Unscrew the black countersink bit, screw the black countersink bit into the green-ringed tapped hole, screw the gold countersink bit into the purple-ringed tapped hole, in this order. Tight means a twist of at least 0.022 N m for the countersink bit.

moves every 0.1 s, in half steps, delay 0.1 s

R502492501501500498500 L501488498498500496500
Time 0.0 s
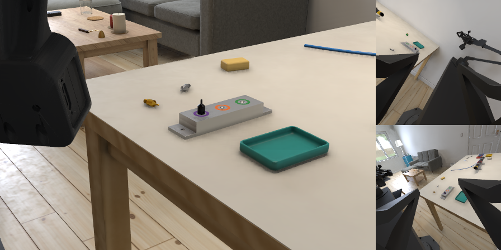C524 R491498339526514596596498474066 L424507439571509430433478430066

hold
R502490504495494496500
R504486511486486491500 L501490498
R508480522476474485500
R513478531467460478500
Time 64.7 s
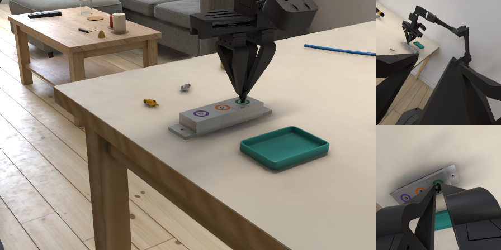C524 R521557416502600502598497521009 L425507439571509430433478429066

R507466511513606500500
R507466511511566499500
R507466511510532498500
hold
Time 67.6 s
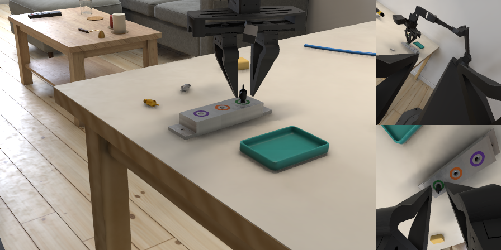C524 R521557416502600503409503459022 L425507439571509430433478429066

R505454509505352488500
R505454507503352487500
R505454507502352488500
R504452508502354488500
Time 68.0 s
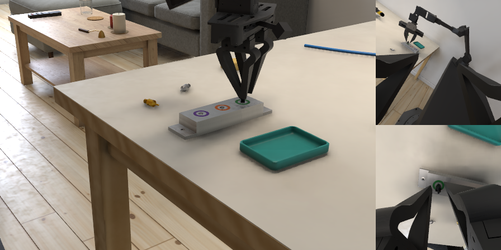C524 R521557416503600503474504404022 L425507439571509430433478429066

R504452508503354490500
R504452511505352488500
R504452511505362488500
R504452511506382489500
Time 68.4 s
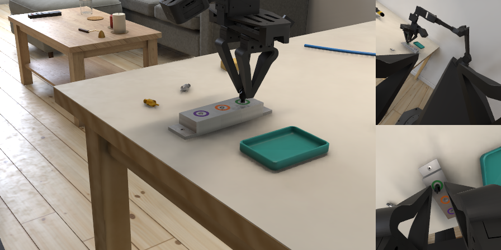C524 R521557416503600503556501417022 L425507439571509430433478429066

R504452508506416492500
R504452508508452494500
hold
hold
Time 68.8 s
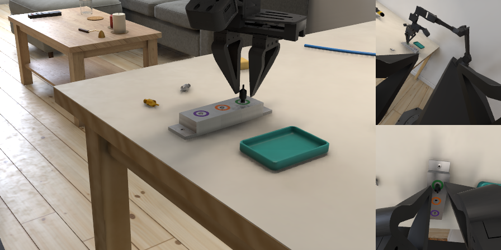C524 R521557416503600503582499443022 L425507439571509430433478429066

R502454510508498496478
hold
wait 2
R505456509508508496500
R505460509508550499500
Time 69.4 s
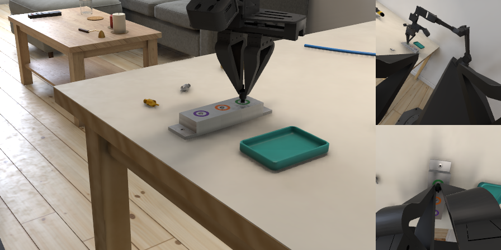C524 R521557416503600503583499444009 L425507439571509430433478429066

R504466511512598502500
R504468511512634505500
R504466511512646505500
R504466511512648505500
